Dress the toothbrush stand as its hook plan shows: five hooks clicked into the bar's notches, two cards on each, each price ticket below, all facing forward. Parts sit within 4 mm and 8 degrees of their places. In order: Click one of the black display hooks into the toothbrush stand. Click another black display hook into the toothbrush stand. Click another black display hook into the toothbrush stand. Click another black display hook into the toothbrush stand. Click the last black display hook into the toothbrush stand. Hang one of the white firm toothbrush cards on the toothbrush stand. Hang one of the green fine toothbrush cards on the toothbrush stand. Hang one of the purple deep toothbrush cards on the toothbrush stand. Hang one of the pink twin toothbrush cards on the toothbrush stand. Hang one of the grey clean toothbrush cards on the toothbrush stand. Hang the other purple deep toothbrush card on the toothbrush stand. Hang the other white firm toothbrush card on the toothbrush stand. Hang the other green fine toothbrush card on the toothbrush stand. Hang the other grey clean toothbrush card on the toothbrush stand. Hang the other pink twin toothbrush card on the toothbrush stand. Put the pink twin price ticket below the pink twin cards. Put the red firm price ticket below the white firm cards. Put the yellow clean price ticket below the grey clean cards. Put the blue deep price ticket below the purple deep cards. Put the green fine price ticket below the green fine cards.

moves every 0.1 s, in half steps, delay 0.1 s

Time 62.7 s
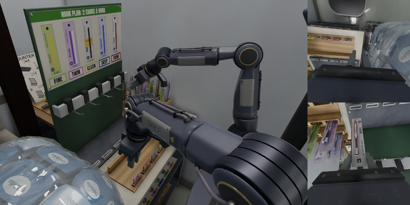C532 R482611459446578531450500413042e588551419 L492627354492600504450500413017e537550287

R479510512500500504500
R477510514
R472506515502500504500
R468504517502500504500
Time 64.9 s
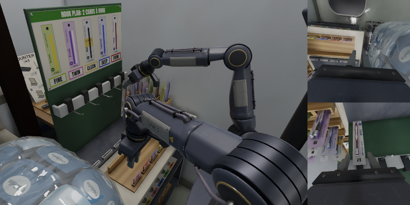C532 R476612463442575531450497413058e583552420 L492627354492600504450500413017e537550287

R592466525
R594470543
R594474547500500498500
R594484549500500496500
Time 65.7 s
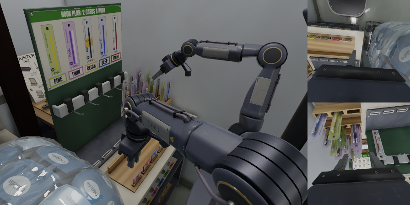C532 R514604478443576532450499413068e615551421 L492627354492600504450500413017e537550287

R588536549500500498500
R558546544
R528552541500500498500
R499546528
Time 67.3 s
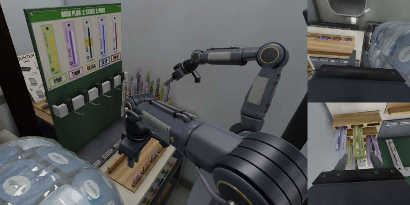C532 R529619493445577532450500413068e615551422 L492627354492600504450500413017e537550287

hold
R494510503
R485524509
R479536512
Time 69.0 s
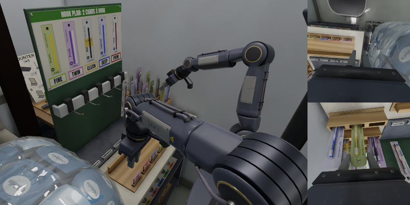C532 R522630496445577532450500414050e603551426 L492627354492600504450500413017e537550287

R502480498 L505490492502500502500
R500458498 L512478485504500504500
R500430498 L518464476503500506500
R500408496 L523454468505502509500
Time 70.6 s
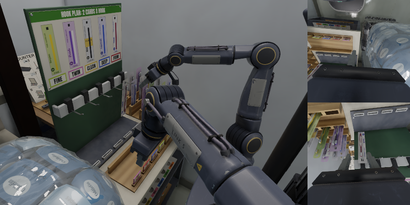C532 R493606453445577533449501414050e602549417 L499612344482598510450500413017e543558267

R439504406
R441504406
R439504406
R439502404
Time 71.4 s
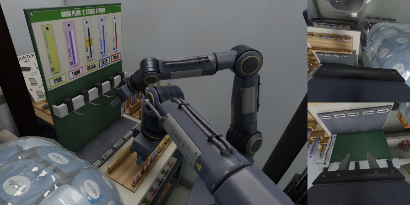C532 R467608413445578532450500413050e578550401 L499612344482598510450500413017e543558267

R441504408
R439506406
R440504418
R440506436
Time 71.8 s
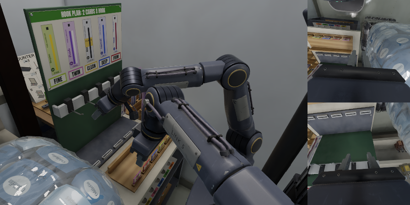C532 R454610394446578532450501414050e565556389 L499612344482598510450500413017e543558267

R451506469
R464504500
R483500512
R495498506
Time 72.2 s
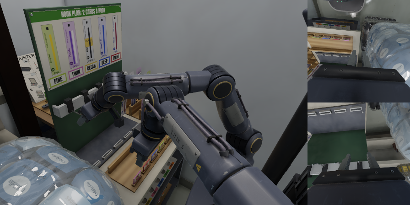C532 R444611388446578532449501414050e554563384 L499612344482598510450500413017e543558267

hold
R502498500
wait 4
R504498504
hold
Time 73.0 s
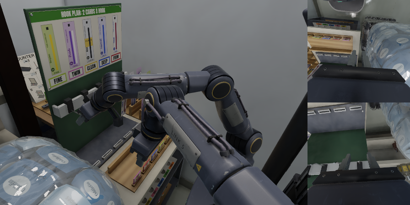C532 R444611389445577532450500414050e553564384 L499612344482598511450500413017e543558267

hold
hold
R515498514500500500518
R529498529
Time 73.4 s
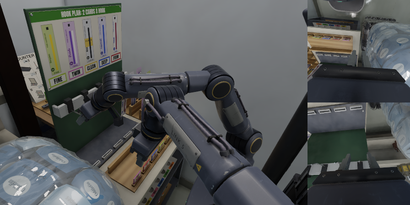C532 R444611389445577532450500414050e553564384 L499612344482598510450500413017e543558267

R547498549
R562498564
R573498576
R577498580
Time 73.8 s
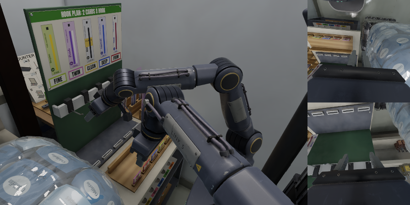C532 R452611398445577532450500413068e562558390 L499612344482598511450500414017e543558267

R577500580
R576500584
R575500580
R578498582 L502498500
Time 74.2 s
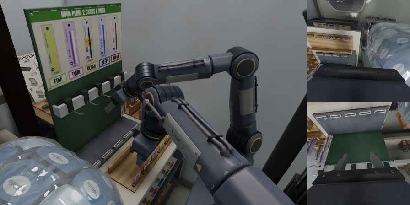C532 R467611415445577532450500413068e576551400 L499612344482598511450500414017e543558267

R578498582
R575498580
R576500582
R577500580
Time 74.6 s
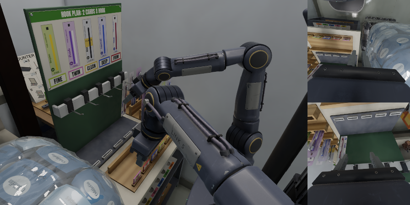C532 R483611432445577532450500413068e591548410 L499612344482598511450500414017e543558267

R577500580500500500500
R577500580
R577500580
R577500580
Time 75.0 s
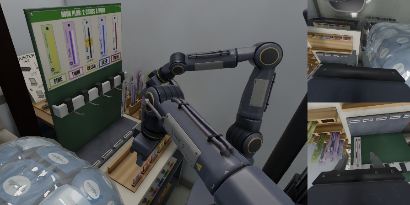C532 R498612449445577532450500413068e605549418 L499612344482598510450500414017e543558267

R575498580
R576500582
R575500580
R575500578
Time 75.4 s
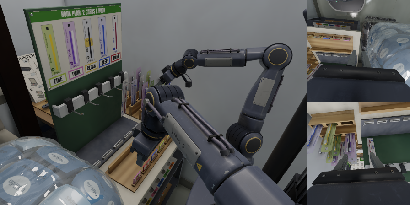C532 R513612466445577532450500413068e618551421 L499612344482598510450500414017e543558267

R577498580500500500500
R571502579
R545518571
R520532560
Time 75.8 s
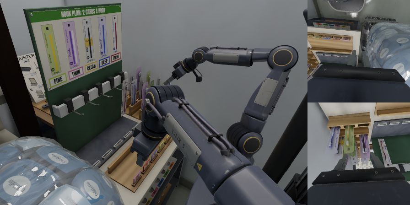C532 R528612483445577531450500413068e624553421 L499612344482598510450500414017e543558267

R498536540
R488528523
R489516509
hold
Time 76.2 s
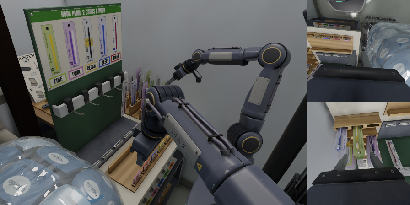C532 R529619492445577532450500413068e615551421 L499612344482598510450500413017e543558267

hold
hold
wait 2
R500500498
R500500496
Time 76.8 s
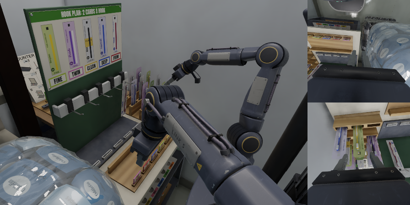C532 R529620493445577532450500413068e614551421 L499612344482598510450500413017e543558267

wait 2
R500498498
hold
R500500500500500500488
R493510505e476496498
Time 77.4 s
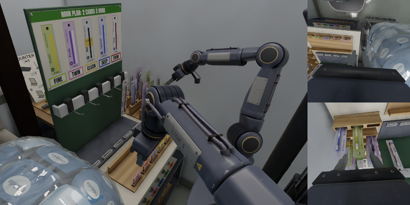C532 R529620492445577532450500413068e614551421 L499612344482598510450500413017e543558267

R485522509e458494500
R477528512500500502500e449496503
R477534514
R477532514
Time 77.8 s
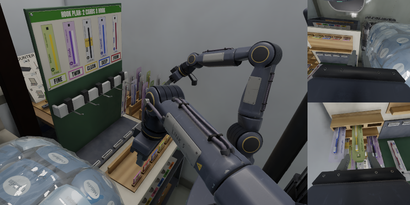C532 R525625494445577532450500413056e607550421 L499612344482598510450500413017e543558267

R481526510
R491514505
hold
hold
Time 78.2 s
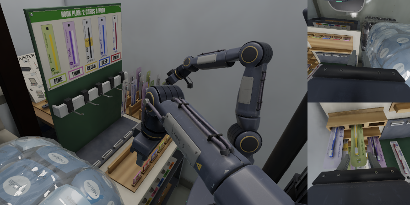C532 R522630496445577532450500413056e599551423 L499612344482598510450500413017e543558267

hold
R500498500502500500482
hold
R502498498
hold
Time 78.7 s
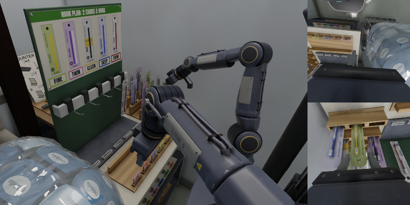C532 R521630497445577532450500413048e599551423 L499612344482598510450500413017e543558267

hold
hold
R502488498
R502472498
R502446498
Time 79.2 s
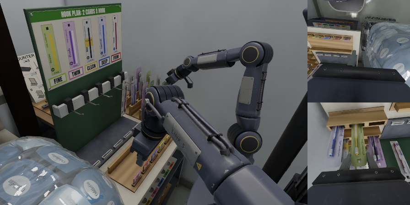C532 R522628496445577532450500413045e600550423 L499612344482598510450500413017e543558267

R502418498
R504402496
R511396495
R513414473
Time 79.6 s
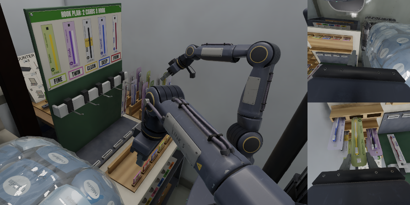C532 R522612496445577532450500413045e605550421 L499612344482598510450500414017e543558267

R512450441
R496480415
R473494405
R455500401
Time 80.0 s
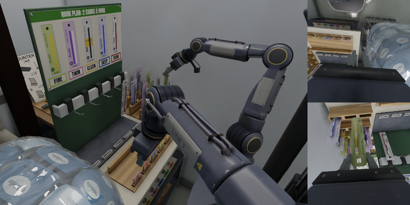C532 R523602483444577532450500413045e619551421 L499612344482598510450500413017e543558267

R448500400
R444500400
R439502404
R435506409
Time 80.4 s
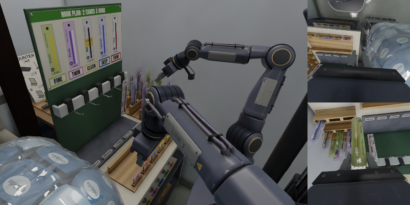C532 R511602463445577532450500413045e619551421 L499612344482598510450500413017e543558267

R430508411
R430508413
R428506413e432488459
R430506415498500500500e430490453
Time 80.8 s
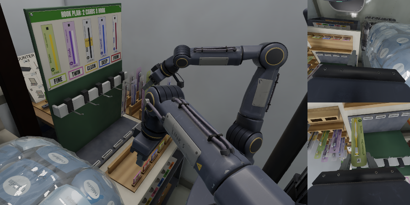C532 R497604445445577532450500414045e608549417 L499612344482598510450500413017e543558267

R430506413
R430506413
R430506413
R430506413
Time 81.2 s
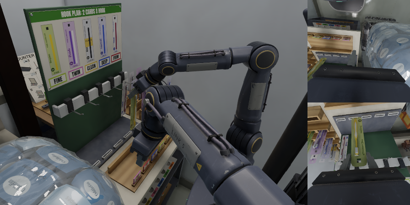C532 R482606426445577532450500414045e593547407 L499612344482598510450500413017e543558267

R432508415
R432508413
R432506415
R432506417
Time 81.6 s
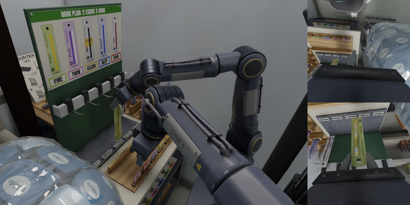C532 R467608408445577532450500414045e579550396 L499612344482598510450500413017e543558267

R432506415
R431506421500500500500
R432506433
R440508458
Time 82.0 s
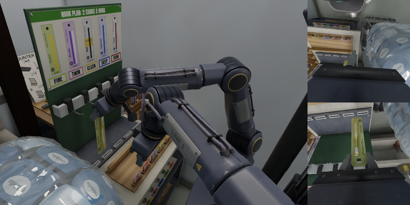C532 R453609391446578532450500414045e564557385 L499612344482598510450500413017e543558267

R455506490
R473502509
hold
R500498504
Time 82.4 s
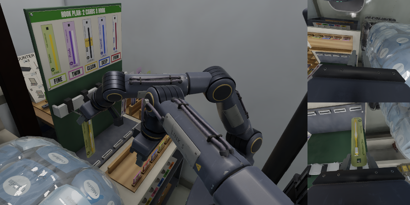C532 R444611388446578532450500414045e554564382 L499612344482598510450500413017e543558267

hold
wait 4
R506498503
hold
R504496502
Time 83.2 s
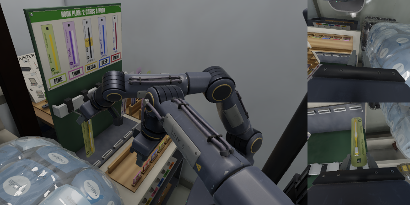C532 R444611389446578532450500414045e553564382 L499612344482598511450500413017e543558267

hold
hold
R493500505
R485504513
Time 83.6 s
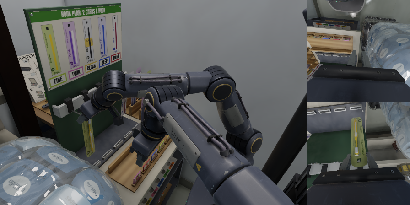C532 R444611389445578532450500414045e554564382 L499612344482598510450500413017e543558267

R480508516
R479510514500498502500
R479510512500498504500
R477510514
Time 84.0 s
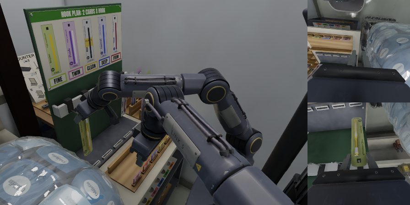C532 R440612392445578532450500413045e550567383 L499612344482598510450500413017e543558267

R474508518500500504500
R470502519501500506500
R470500517501500506500
R474500516
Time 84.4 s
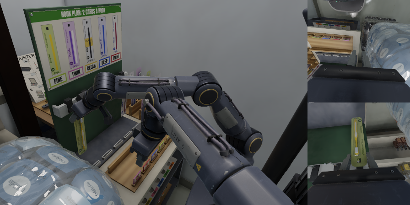C532 R434614395443576531450499413045e545570385 L499612344482598510450500413017e543558267

R487500509500500502500
R498498504500500502500
hold
hold
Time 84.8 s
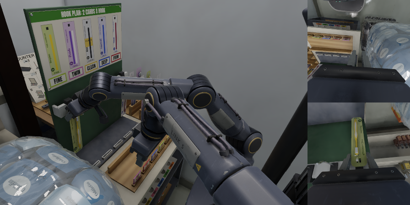C532 R430615397442575532450498413045e542573385 L499612344482598510450500413017e543558267

R502498502500500500514
R502498502500500500512
hold
R504498500
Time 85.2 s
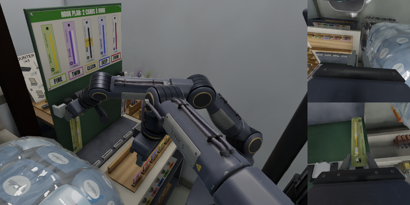C532 R430614397442575532450498413045e542573386 L499612344482598511450500413017e543558267

R506496499
R519490492
R536480483500500500515
R556466481
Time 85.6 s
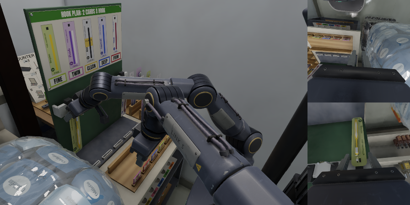C532 R431614396442575532450498413057e543572385 L499612344482598510450500413017e543558267

R572454487
R577442518
R573434549
R570434569
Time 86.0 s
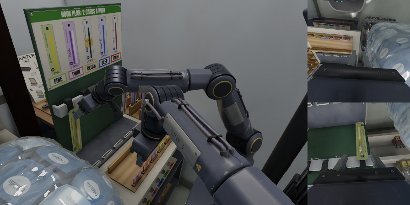C532 R444605394441574532451498413072e556561385 L499612343482598511450500414017e543558267

R569436573
R571446575
R573454580500502498500
R578464584
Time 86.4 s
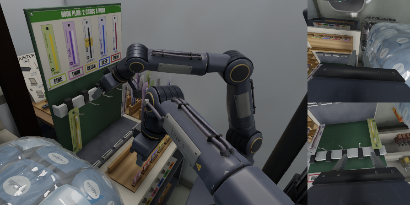C532 R458593409441575531451498413072e570553395 L499612344482598511450500414017e543558267

R578476584500500498500
R580488586
R580494584
R582500584500500498500
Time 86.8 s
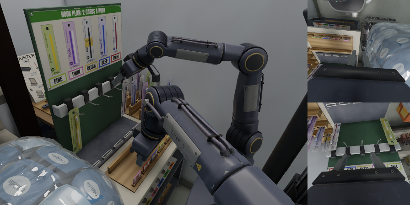C532 R473587427442575532450498413072e585548405 L499612344482598511450500414017e543558267

R582500586
R580500586502502498500
R580500586
R580502584500500498500
